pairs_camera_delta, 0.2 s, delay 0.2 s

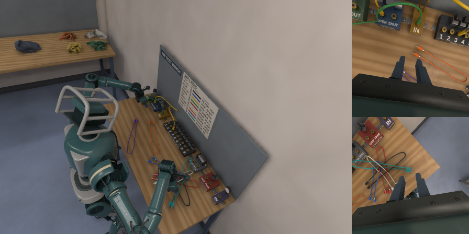R -2 375 1128, 18 70 69, -3 71 -71, 27. L -241 -95 1700, 21 55 81, 48 66 -57, 27. Base. Camera 1344, 13 -70 -70

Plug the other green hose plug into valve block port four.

R: position x=+0 y=-1 z=+1 rotation rx=-0.1 ry=+0.0 rz=+0.0 | L: position x=+0 y=+0 z=+2 rotation rx=-0.1 ry=+0.0 rz=+0.0 | base forward=+26 left=+48 turn_left=-0.1
